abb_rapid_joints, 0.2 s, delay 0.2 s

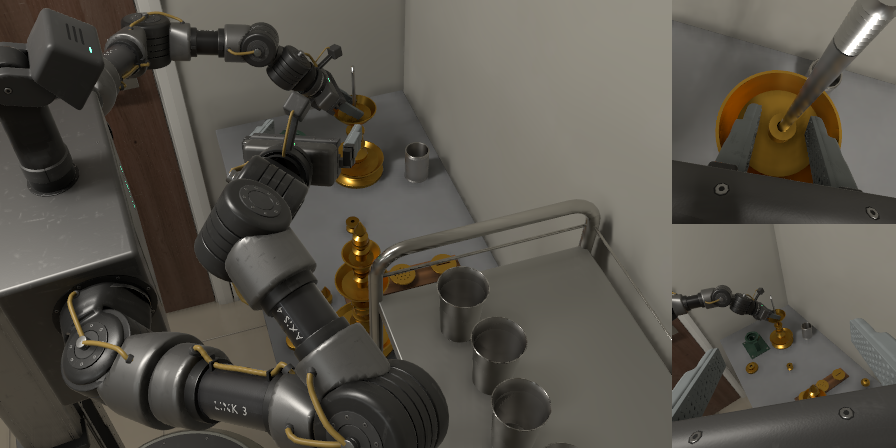R joints 115 47 -50 144 -64 1 -31, 392 -89 1433, 51 79 -35, 85 -53 5, 110. L joints 53 61 -63 87 -37 -25 -88, 658 475 963, 69 -3 -72, -4 -100 0, 40. Torso joints 828. Base. Camera 177 -844 2112, 20 64 -74, 94 -35 -5
T_ROB_R: MoveAbsJ [114.8,47.3,-50.0,143.9,-64.0,0.8,-31.4], vmax, fine, tool0;
T_ROB_R: g_MoveTo 110.0;
T_ROB_L: MoveAbsJ [53.2,60.9,-62.6,87.0,-37.4,-24.6,-88.4], vmax, fine, tool0;
T_ROB_L: g_MoveTo 40.0;
Set_torso [828.4];
Set_base [0.0,0.0,0.0];

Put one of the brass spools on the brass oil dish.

T_ROB_R: MoveAbsJ [114.8,47.4,-50.0,143.8,-64.0,0.8,-31.5], vmax, fine, tool0;
T_ROB_L: MoveAbsJ [51.5,69.0,-61.0,104.3,-41.4,-28.9,-80.1], vmax, fine, tool0;
